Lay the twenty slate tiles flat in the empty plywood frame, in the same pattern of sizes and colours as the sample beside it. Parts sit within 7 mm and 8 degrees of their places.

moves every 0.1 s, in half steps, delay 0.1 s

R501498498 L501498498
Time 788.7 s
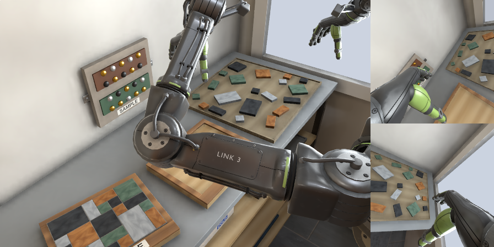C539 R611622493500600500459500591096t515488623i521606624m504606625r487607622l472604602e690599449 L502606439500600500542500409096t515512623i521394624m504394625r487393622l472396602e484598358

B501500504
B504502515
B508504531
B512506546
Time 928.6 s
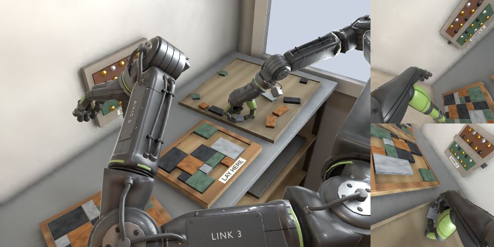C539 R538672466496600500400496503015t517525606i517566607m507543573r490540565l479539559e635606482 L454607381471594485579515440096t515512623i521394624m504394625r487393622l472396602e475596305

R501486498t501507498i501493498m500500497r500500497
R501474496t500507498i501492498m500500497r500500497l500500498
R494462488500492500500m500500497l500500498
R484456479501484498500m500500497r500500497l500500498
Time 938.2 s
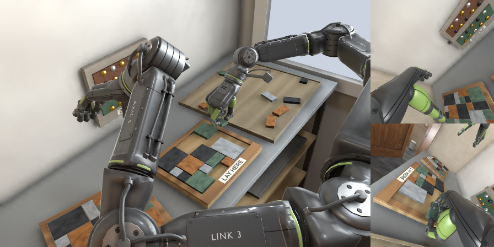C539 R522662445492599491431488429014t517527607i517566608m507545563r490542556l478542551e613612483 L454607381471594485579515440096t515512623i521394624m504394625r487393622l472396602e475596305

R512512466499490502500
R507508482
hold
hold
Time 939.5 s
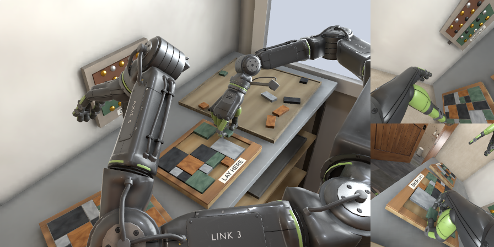C539 R524665439492599490436487425014t517527607i517566608m507545563r490542556l478542551e613614483 L454607381471594485579515440096t515512623i521394624m504394625r487393622l472396602e475596305

R503510500e496500499
R501508498e496500499
R501506496
hold
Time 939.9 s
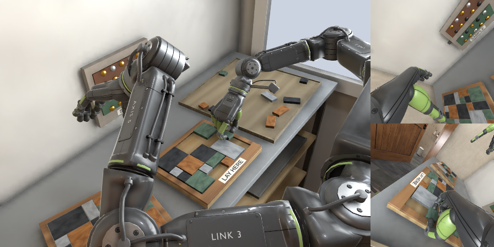C539 R525667439492599489436487425014t517527607i517566608m507545563r490542556l478542551e613614483 L454607381471594485579515440096t515512623i521394624m504394625r487393622l472396602e475596305

hold
hold
Rt501504499i501496499
R503496500t501500500i500499500
Rt500498500i500502500
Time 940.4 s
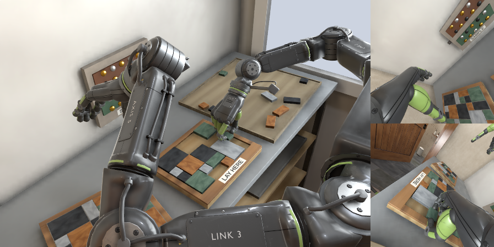C539 R525668438492599490436487425014t517527607i517566608m507545563r490542556l478542551e613614483 L454607381471594485579515440096t515512623i521394624m504394625r487393622l472396602e475596305

R501494498t499495501i499504500
R501488498t498494500i499507499m500499503r500499502l500499501
R501482498t499496499i499505499m500499506r501497503l501497503
R502478488499500502500m500498507r500499506l500499504
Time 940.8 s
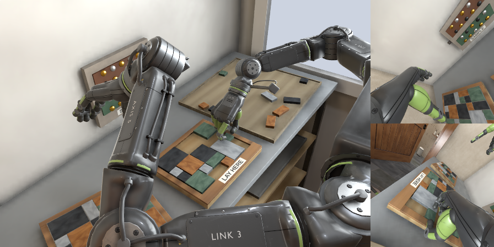C539 R525666438492599490436487425021t516521607i517571608m507544565r490542557l478541551e613613483 L454607381471594485579515440096t515512623i521394624m504394625r487393622l472396602e476596305

R503478477496500505500m500499507r500499504l500499503
R503486464492500507500m500500505r500500503l500501504
R504496457492500507500r500500502l501499504
R505506463495500506500m500500502r500500502l501499504
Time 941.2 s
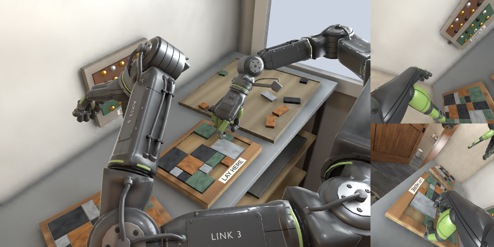C539 R525663433489598486436482425022t516521606i517573607m507543573r490540562l478540556e613614483 L454607381471594485579515440096t515512623i521394624m504394625r487393622l472396602e476596305

R504510473496500505500r500500502
R503508487r500500502
Rr500500502
Rr500500502
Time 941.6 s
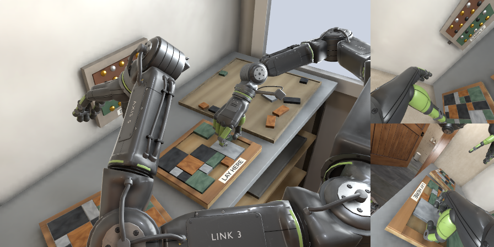C539 R525665428486598484437479426022t516521606i517573607m507543574r490540564l479539559e613615483 L454607381471594485579515440096t515512623i521394624m504394625r487393622l472396602e475596305

hold
R501500498
R503504500
R503510500
R503512500501502498500
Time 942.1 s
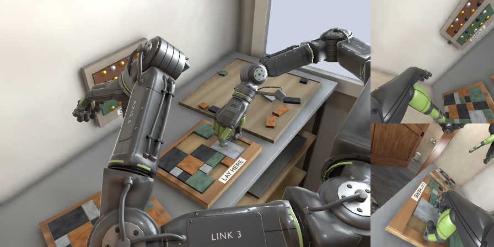C539 R525665428486598484437479426022t516521606i517573607m507543574r490540566l479539559e614616482 L454607381471594485579515440096t515512623i521394624m504394625r487393622l472396602e475596305

R501510498
R498504496500500500500
R496500492t501501500
R496500492
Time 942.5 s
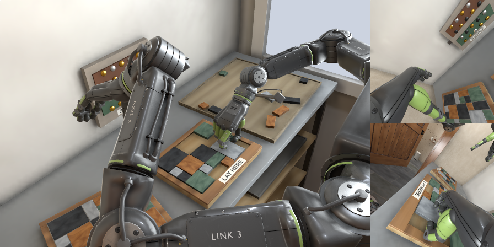C539 R525667428487598484436480426022t516521606i517573607m507543574r490540566l479539559e613616482 L454607381471594485579515440096t515512623i521394624m504394625r487393622l472396602e475596305

R498500493
hold
hold
R503498500t500501500
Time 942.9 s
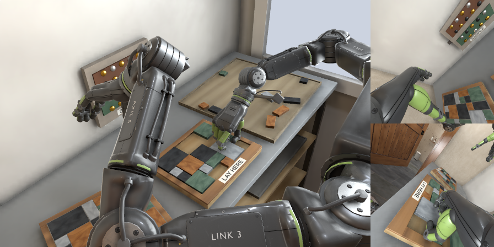C539 R524667427487598484436480426022t517521606i517573607m507543574r490540566l479539559e612616482 L454607381471594485579515440096t515512623i521394624m504394625r487393622l472396602e475596305

R505492504t500501501
R505486504
R503480503
R503486500
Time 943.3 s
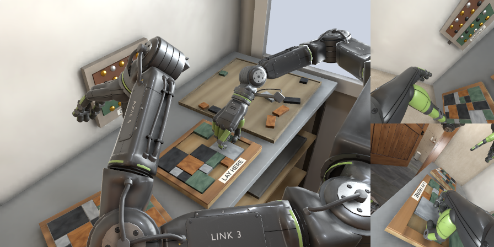C539 R524666427487598484436479426021t517522607i517573607m507543574r490540566l479539559e613616482 L454607381471594485579515440096t515512623i521394624m504394625r487393622l472396602e475596305

Rt500499499
hold
hold
R503486500t500501500i500499500
R506478502t500501500e503486503
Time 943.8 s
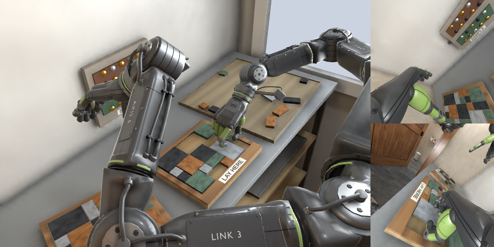C539 R525664427487598484436479426022t517521606i517573607m507543574r490540566l479539559e613615483 L454607381471594485579515440096t515512623i521394624m504394625r487393622l472396602e475596305

R517482517500508500500e525482505
R533492535501516498500
R550496553501522498500
R558498565501526498500
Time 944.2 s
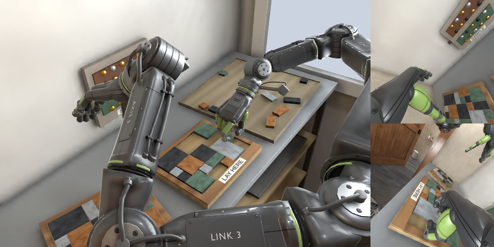C539 R529661433486598486431480431021t517522606i517572607m507543574r490540566l479539559e623612483 L454607381471594485579515440096t515512623i521394624m504394625r487393622l472396602e475596305

R564498573503530497500
R569498577503530497500
R572498579503532497500
R571500578503532497500
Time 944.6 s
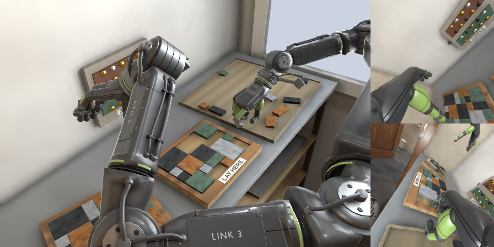C539 R544661449485598490417482448020t517522606i517572607m507543574r490540566l479539559e645609479 L454607381471594485579515440096t515512623i521394624m504394625r487393622l472396602e476596305

R569500580504532495500
R569498580502532494500
R571498578501532496500
R571498578501532496500
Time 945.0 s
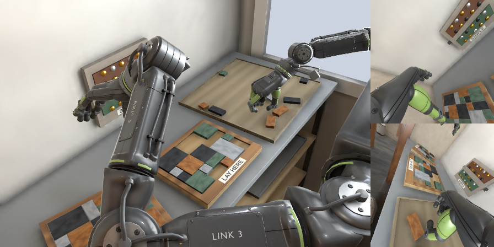C539 R559662466486599495406486469020t517522606i517572607m507543574r490540566l479539559e663605471 L454607381471594485579515440096t515512623i521394624m504394625r487393622l472396602e475596305

R569498580501532496500
R569498580501532496500e550490463
R571498578501532496500e543496466
R571498578501532496500
